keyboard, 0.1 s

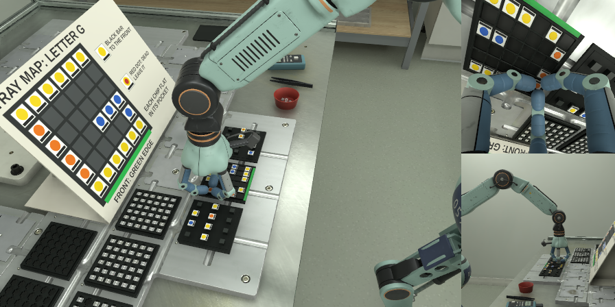R -69 600 503, 0 100 0, -26 0 -97, 9, tips 0 -12 132, 11 6 133, -12 7 133. Base. Camera 606, -3 70 71, 100 5 0

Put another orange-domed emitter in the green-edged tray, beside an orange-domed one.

> x3 thumb 0 0 1 index 2 1 2 middle -2 1 2
